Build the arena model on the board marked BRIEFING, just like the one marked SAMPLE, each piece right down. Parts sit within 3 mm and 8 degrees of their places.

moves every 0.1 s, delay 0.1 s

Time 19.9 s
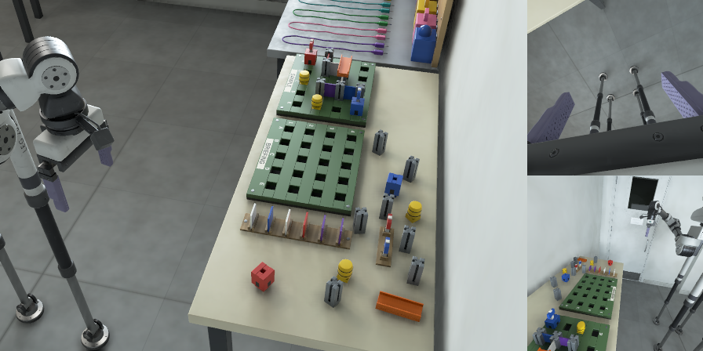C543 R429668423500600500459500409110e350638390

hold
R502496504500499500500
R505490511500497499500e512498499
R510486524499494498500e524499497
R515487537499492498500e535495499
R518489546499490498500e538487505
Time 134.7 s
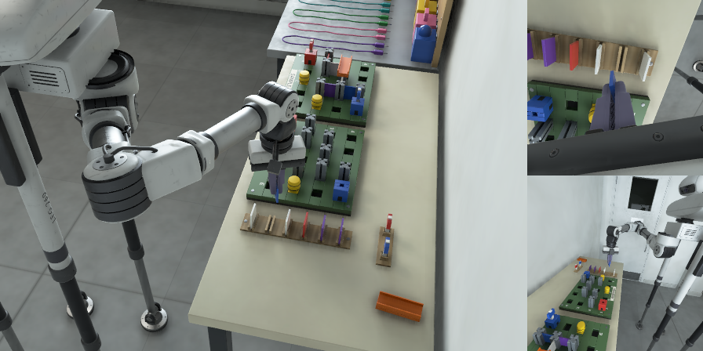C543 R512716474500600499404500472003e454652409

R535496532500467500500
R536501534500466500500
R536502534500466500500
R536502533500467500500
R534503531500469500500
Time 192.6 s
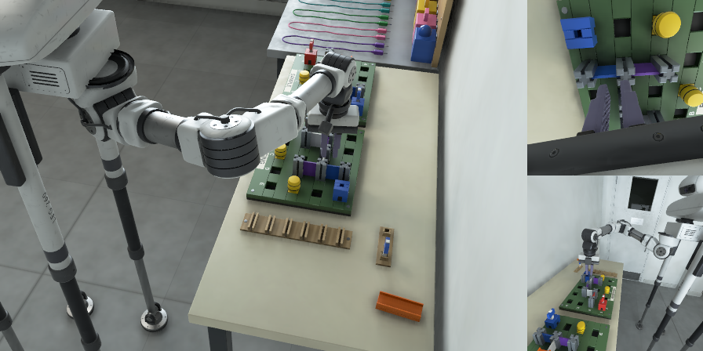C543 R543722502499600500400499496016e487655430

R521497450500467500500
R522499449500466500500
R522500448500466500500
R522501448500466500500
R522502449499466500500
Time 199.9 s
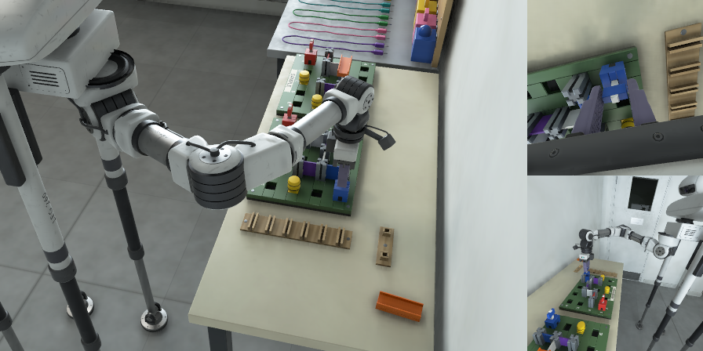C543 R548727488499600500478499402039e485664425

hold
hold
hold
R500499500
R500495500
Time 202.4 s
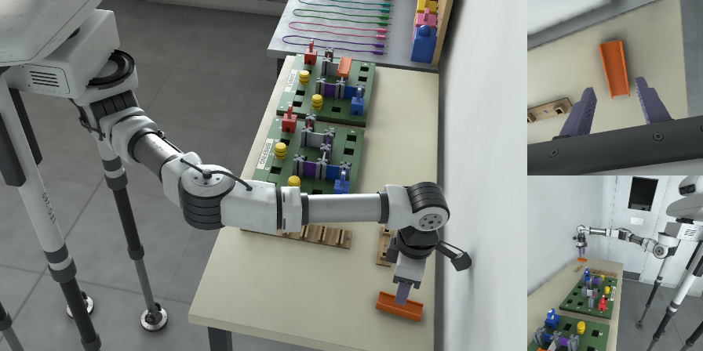C543 R571734413499600500469500405050e481673420

R501507500
hold
hold
R500507502500502500500
R500514503500503500500
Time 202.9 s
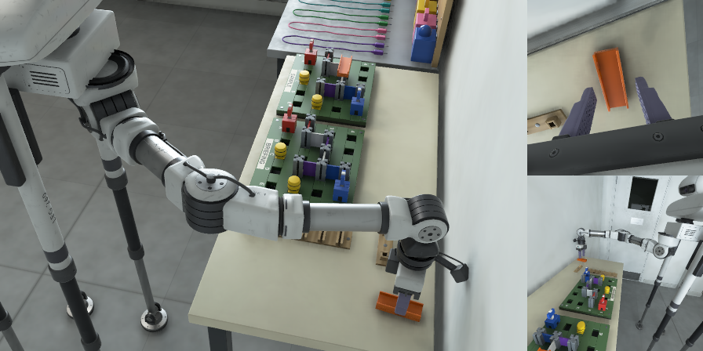C543 R571737413499600500468499405050e481675421

R500518503500502500500
R500516502
R500512501
R500508500
hold
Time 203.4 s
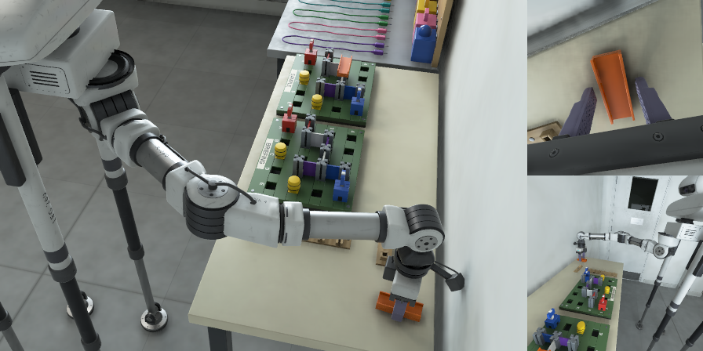C543 R571745414499600500466499406050e482678421

hold
R500500500500501500460
R500500500500501500460
R500500500500500500460
hold
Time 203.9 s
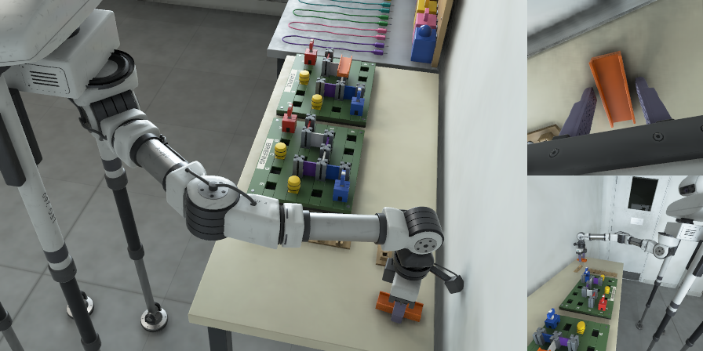C543 R571745414499600500465499406050e482678421

R500500500500500500460
R500500500500500500467
hold
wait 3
R500490500
R499477501500501500500
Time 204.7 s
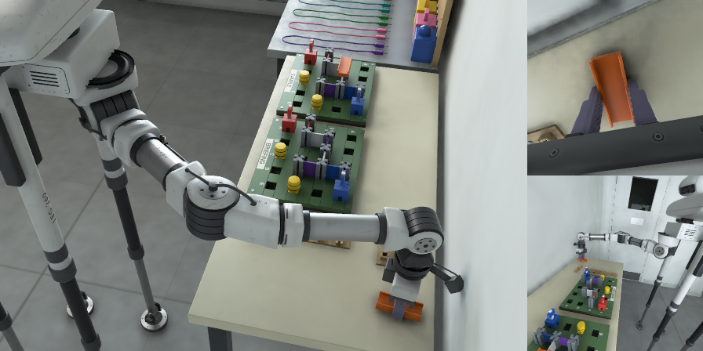C543 R571745414499600500465499406031e481678420

R497464508500507500500
R495458518500513500500
R493461529500516500500
R490468539501517500500
R488476545501517500500
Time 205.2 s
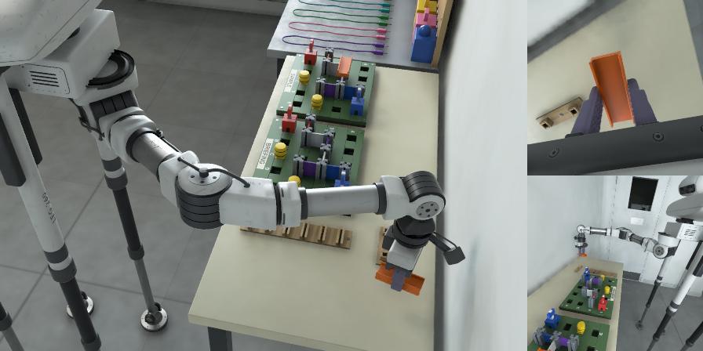C543 R569726424500600499448499415031e478667419

R487482547500517500500
R488487550500518501500
R488491551501518501500
R487495551501517500500
R486498551500517500500
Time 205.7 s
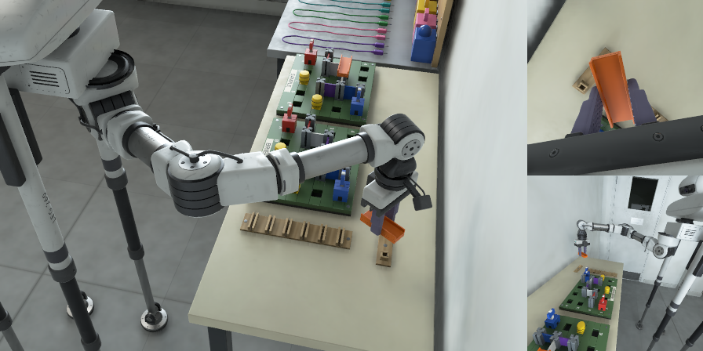C543 R562718450500600499423499436031e477661419

R487500552500517500500
R488500552501518500500
R487500551501518500500
R487500551500517500500
R487500551500517500500
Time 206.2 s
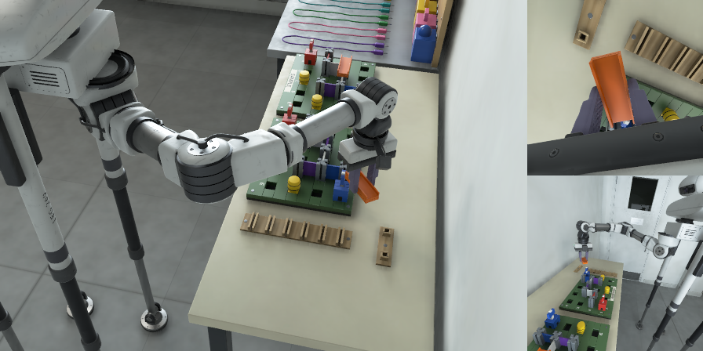C543 R555718478500600499407499464031e483657425

R487500551501518500500
R487500551501518500500
R487501552500517500500
R487502552500517500500
R487503550501517500500
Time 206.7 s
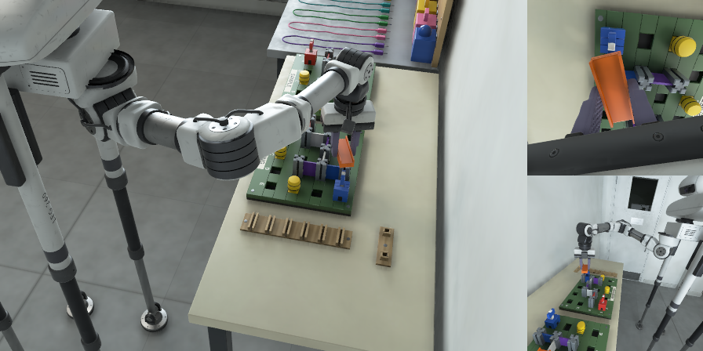C543 R547718506500600499400500496031e493653437

R488507546501517500500
R490512539500515500500
R494515524500510500500
R498514511501505500500
R499508503
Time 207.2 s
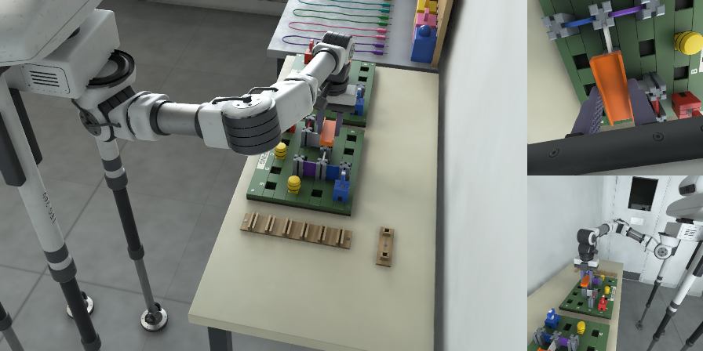C543 R542723525499600499402500521031e499654447

R500503500500500500500
hold
hold
R500502499
R500504499
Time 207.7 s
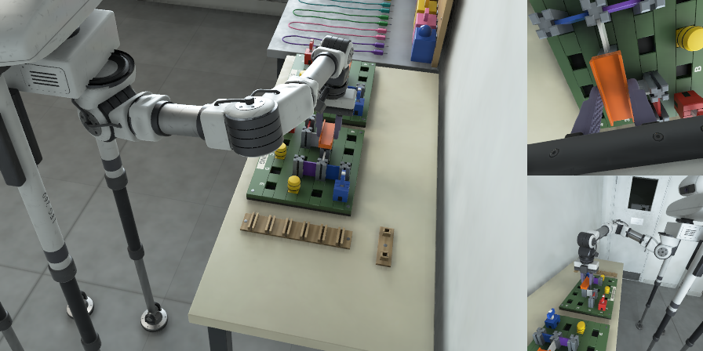C543 R542725525499600500402499522031e500655447

R500506499
R500507499
R500507500
R500506500
hold
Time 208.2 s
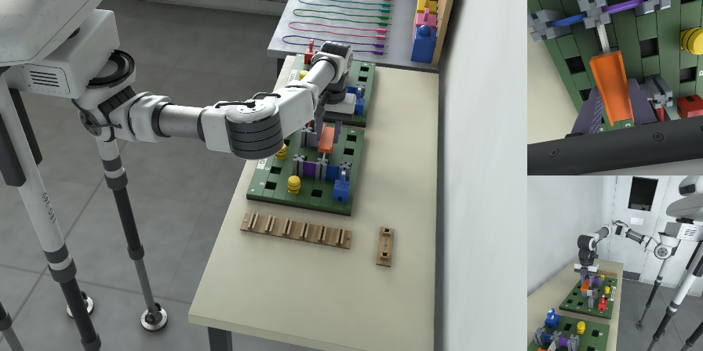C543 R542728525500600500402500522031e500656447

hold
R500500500
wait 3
R500501500500500500512
R500502500
hold
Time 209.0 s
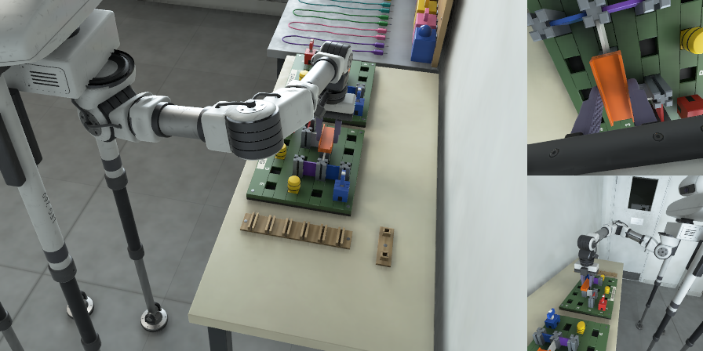C543 R542728525499600500402499522036e500656447

R500502499
hold
R500500500
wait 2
R500495500
R500484500
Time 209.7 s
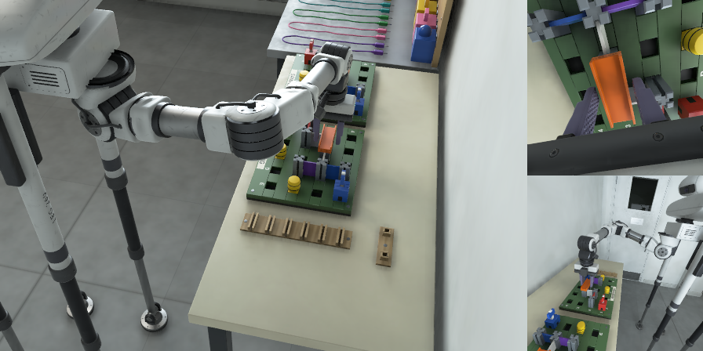C543 R542729525499600500402499522043e500656447

R500471500500498500540
R499458501500494500540
R498449503500492500540
R498446506500491500540
R497447508500490500540e501490509
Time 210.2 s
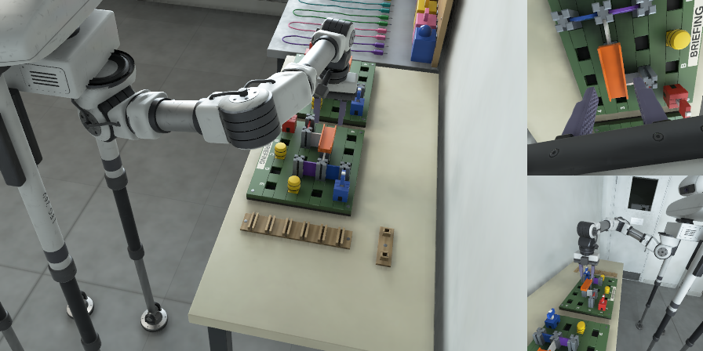C543 R542708526500600500401500513060e497646448

R495448511500490500533e504495511
R494451515500491500500
R492457522500491500500
R490468529499492500500
R488484537499492501500
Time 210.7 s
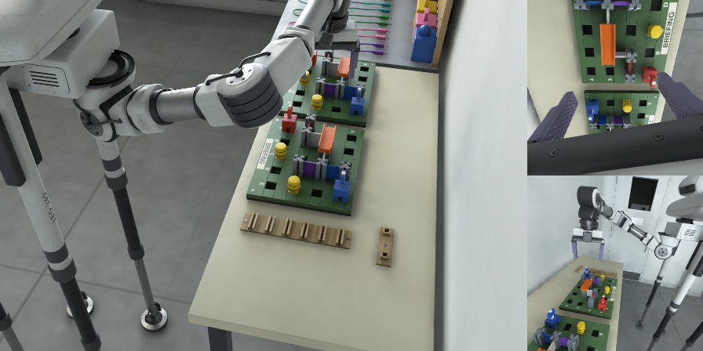C543 R539682535500600500400500495100e499640457

R487496537500493501500
R490501528500495500500
R494501517500497500500
hold
hold
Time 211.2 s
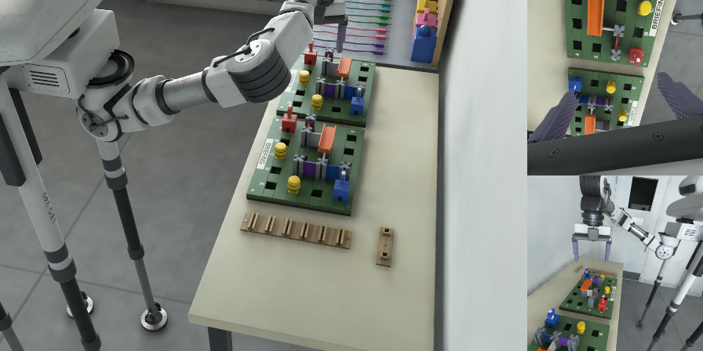C543 R534680549499600499401499485100e502639467

hold
R500500500
hold
hold
hold
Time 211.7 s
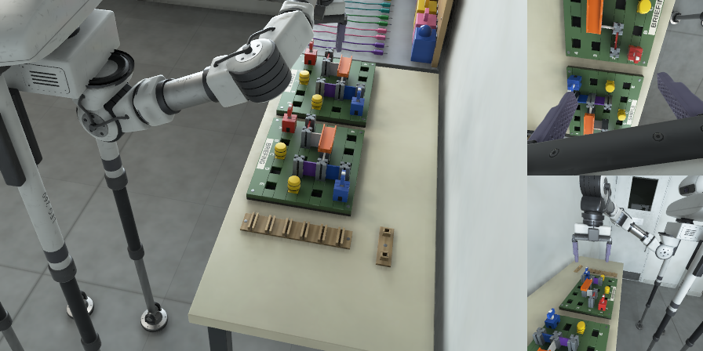C543 R534680549499600499401499486100e502639467

hold
hold
hold
hold
hold
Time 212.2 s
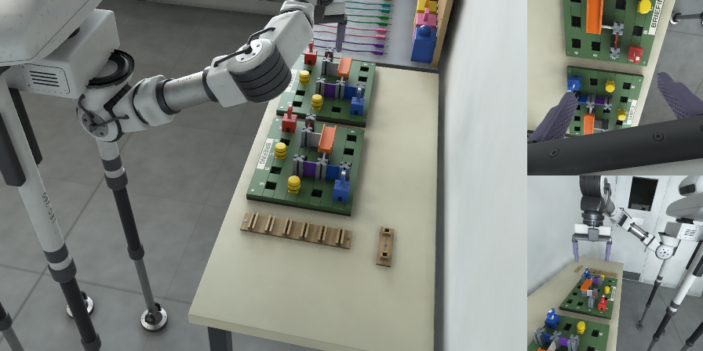C543 R534680549499600499401499486100e502639467

done
